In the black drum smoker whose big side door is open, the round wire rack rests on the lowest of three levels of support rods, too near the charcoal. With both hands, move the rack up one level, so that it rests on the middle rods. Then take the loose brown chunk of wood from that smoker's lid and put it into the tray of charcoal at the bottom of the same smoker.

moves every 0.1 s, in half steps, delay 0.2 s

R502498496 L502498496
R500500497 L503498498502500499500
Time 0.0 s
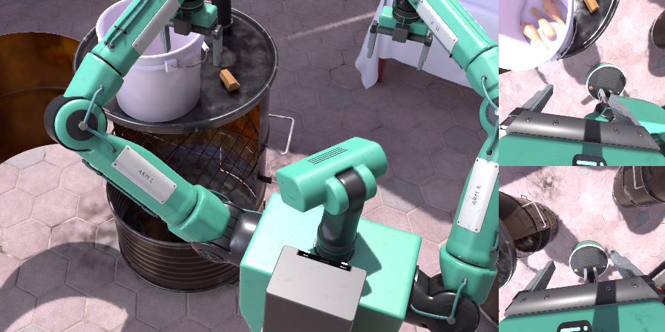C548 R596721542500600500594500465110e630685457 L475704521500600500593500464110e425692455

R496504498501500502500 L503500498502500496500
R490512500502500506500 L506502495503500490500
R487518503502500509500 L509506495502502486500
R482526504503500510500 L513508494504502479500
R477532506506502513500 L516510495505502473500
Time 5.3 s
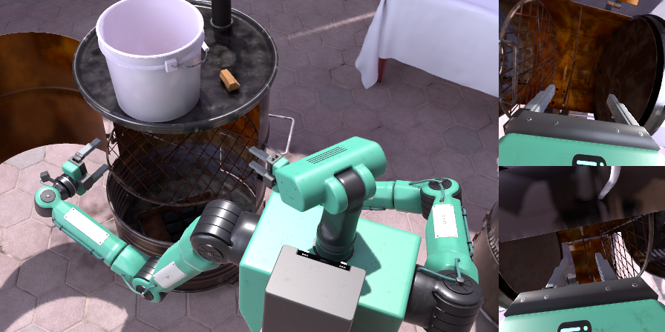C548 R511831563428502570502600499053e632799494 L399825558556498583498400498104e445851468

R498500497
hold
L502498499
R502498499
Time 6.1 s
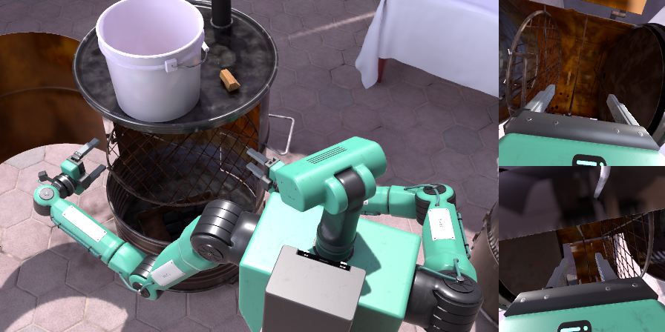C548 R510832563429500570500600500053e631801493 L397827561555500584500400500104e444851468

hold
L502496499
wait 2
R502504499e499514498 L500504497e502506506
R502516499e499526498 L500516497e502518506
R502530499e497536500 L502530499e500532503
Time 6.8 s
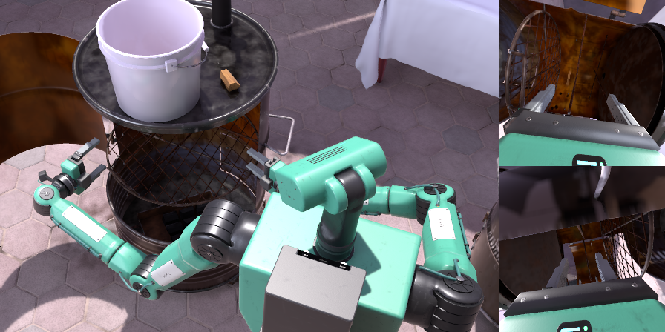C548 R510832563429500570500600500053e631802493 L397827560555500584500400500104e445851469

R499538498e496542501 L502540499e500540500
R499550498e496552498 L500550497e500544500
R502550499e496552498 L500548497e500544500
R502544499e497546500 L502542499e500542500
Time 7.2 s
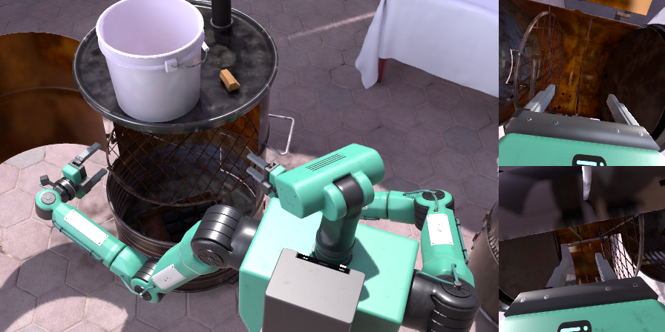C548 R510840563429500570500600500053e631811493 L397834560555500584500400500104e445859469

R502538499e497542500 L502538499e498542501
R500540497e497544500 L500540497e498542501
R502540499e497544500 L500540497e500542503
R502540499e497544500 L502538499e500542503
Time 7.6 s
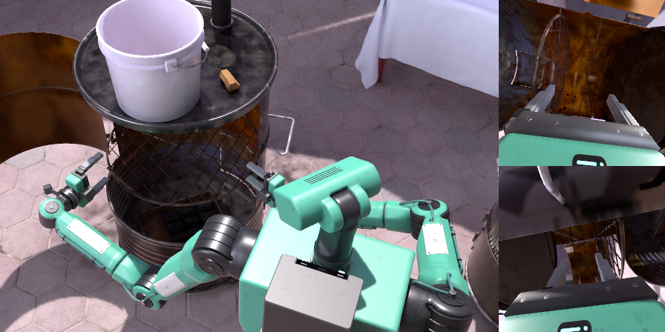C548 R510850563429500570500600500053e630820492 L397844560555500584500400500104e445868468

R502540499e498544501 L502538499e498542501
R500540497e497544500 L502540499e498542501
R500536497e498542501 L500538497e498540501
R502538499e497542500 L500538497e498542501
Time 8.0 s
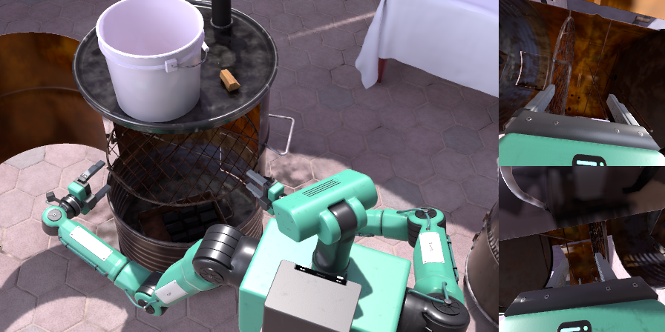C548 R510858563429500570500600500053e630827492 L397852560555500584500400500104e445875469

R502540499e498542501 L502538499e498542501
R502538499e498540501 L500536500e498542501
R500528497e500534503 L502528499e497540502
R500516497e500522503 L500516497e497528502
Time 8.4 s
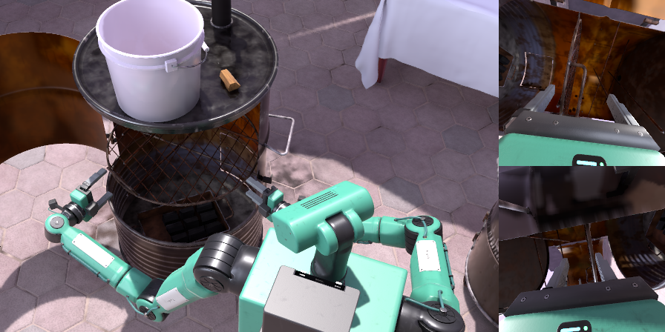C548 R510868563429500571500600500053e631838493 L397862560555500584500400500104e445886469

hold
hold
hold
hold
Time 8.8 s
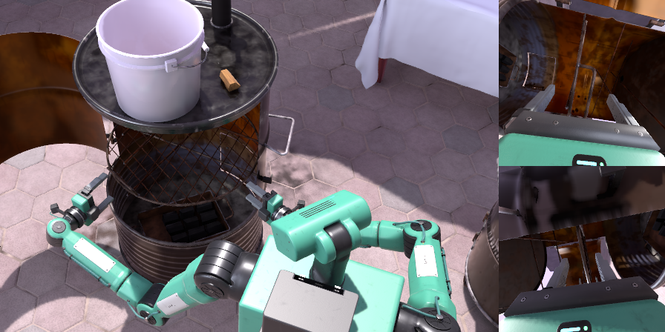C548 R510871563429500571500600500053e631840493 L397865560555500584500400500104e445890469

R500498500
R498498501 L503496500
R494498505 L508496507
R486500511 L514494514500500500497
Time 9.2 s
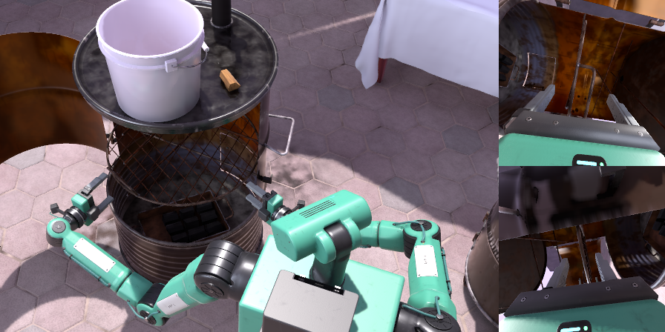C548 R510871563429500571500600500053e631840493 L397865560555500584500400500104e445890469

R476500521 L519492524
R465500527500500500497 L525492531500498500495
R460500534 L530494538
R460498537500500500493 L531494539500500500495
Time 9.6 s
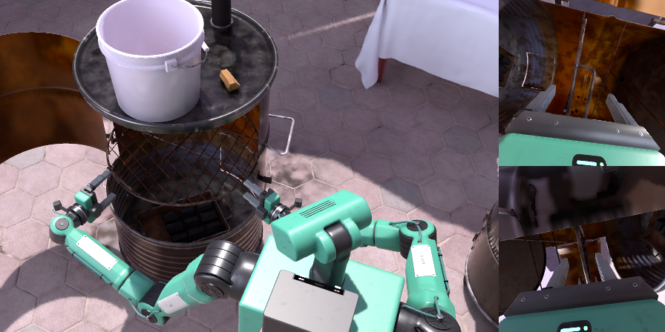C548 R506871567429500570500600500053e625841494 L400864564555500584500400500098e446890471

R463498534 L528494539
R466498532500500500496 L526496536501500502496
R471498528 L522496531
R477498523 L517496525
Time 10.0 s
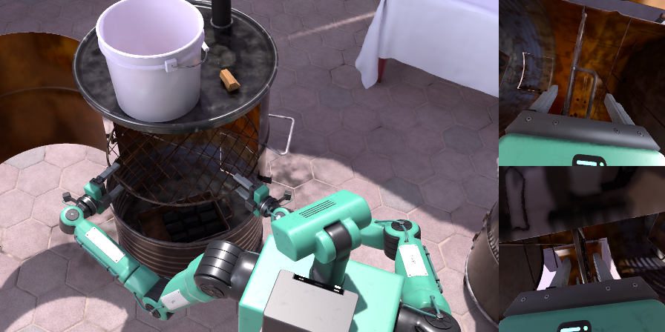C548 R498872574429500570500600500041e614843494 L406864573555500584500400500089e449890475

R484498512 L512498516
R491498507 L509498508
hold
hold
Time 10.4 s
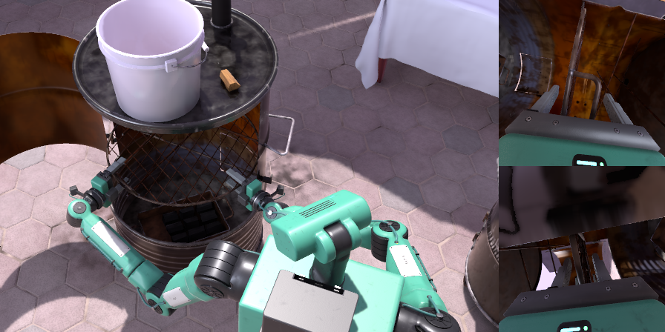C548 R493872579429500570500600500041e608843494 L409864578554500584500400500089e451890477

R502496499501500502460 L500498497500500500460
L500498497500500500460
R500498497 L500498500500500500460
L500496500500500500460
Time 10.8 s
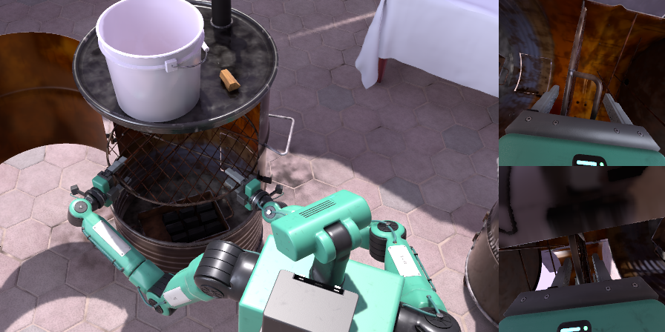C548 R493872579429500570500600500023e607844494 L410864578554500584500400500068e451890477

R502500496499500498500 L502492499500500500490
L502492499500500500490
L502492499502500499490
R500500497
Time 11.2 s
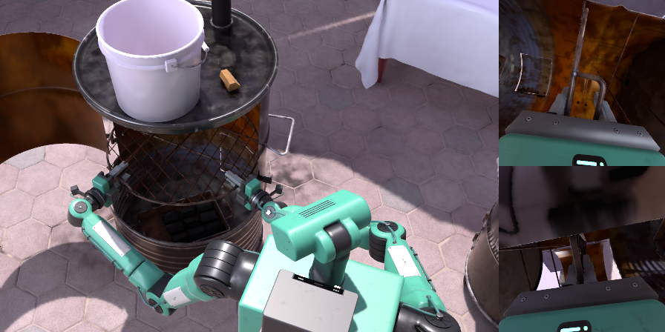C548 R493871579429499571500600501008e608844494 L410865578555501584500400500049e451890477

hold
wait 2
R500498497 L500492497
R500492497502500499500 L500486497
R500484497 L500478497504498499500
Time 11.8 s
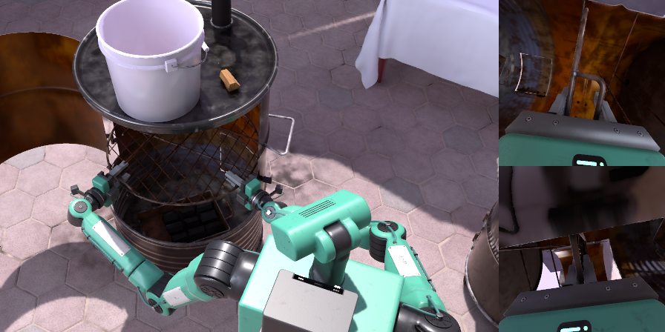C548 R493871579429499571500600501008e608844494 L410864578555501584501400500049e450890477

R502474499504500499500 L500470497506498498500
R502470499508500497500 L500468497509498498500
R500470497508498497500 L500466497512500499500
R500472497508498497500 L502472496
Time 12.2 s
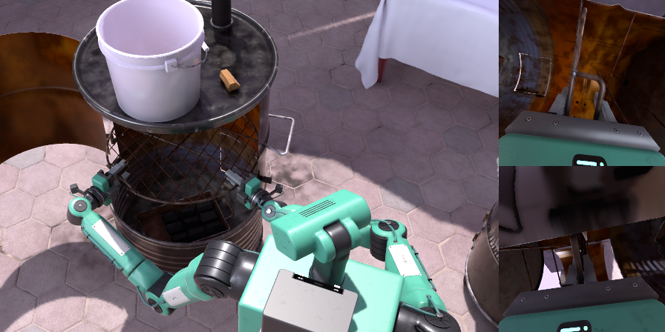C548 R493869579429499571499600501008e608843495 L410862578554501584500400500050e450890477

R500476497 L502476496
R501482494510498500500
hold
hold
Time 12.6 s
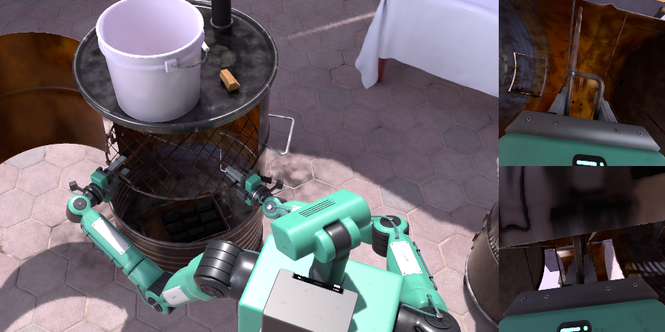C548 R493865579429499571501600502009e609839496 L409857578554498584499400498050e450889478

R500488497508498504500
hold
R501490494
hold
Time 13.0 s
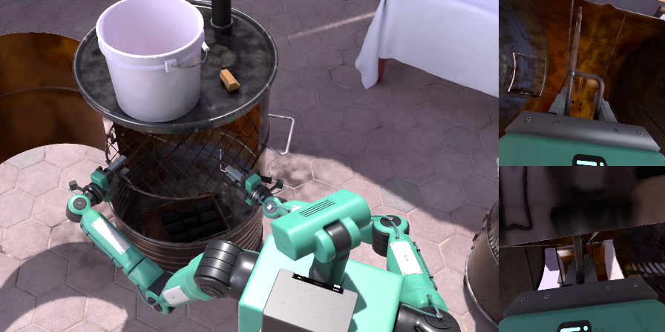C548 R493865580429498570501600504009e609840496 L409857578554498584499400498050e450889478

R500488490508498504500 L500492490507500502500
R498486484510496503500 L498490481508498501500
R493484475511494504500 L493488465508496501500
R490482465511492504500 L490486449508494501500
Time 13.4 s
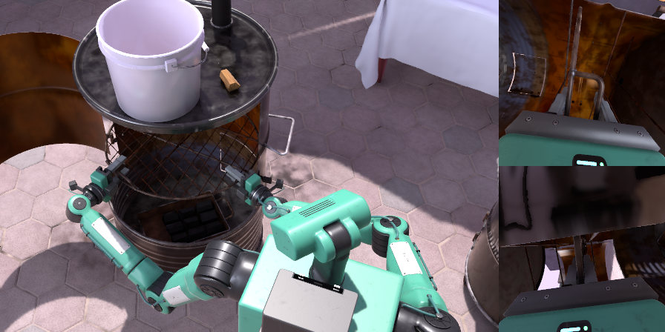C548 R493865579429498570501600505009e609840496 L409857577554497584499400497050e450890477

R485478456511490504500 L486486434508492501500
R484476451511490504500 L485484426510492500500
R483478452511488504500 L485484426511492501500e522516473
R487480457511490504500 L488484433510492503500
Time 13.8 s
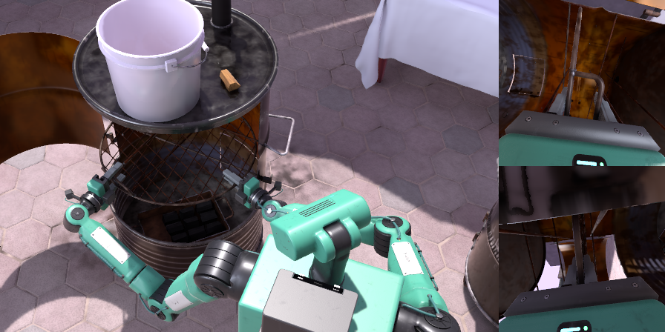C548 R490863572425496566501600508010e611840496 L407855566549495587499400494050e453894470

R490482465511492504500 L492488448508494501500
R493484475508494504500 L494490464507496502500
R496488485508496504500 L497492480
hold
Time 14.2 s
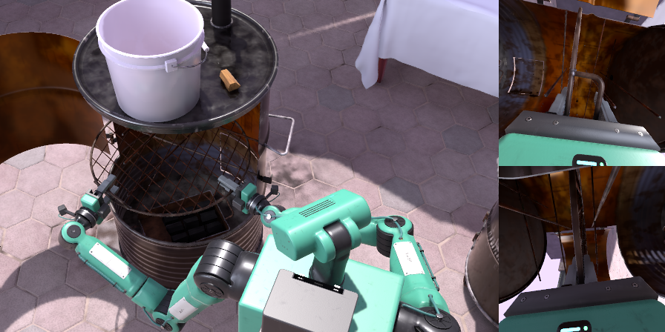C548 R487861565422494562501599510010e612839496 L404854553544492589500400491050e456896465

hold
hold
hold
hold
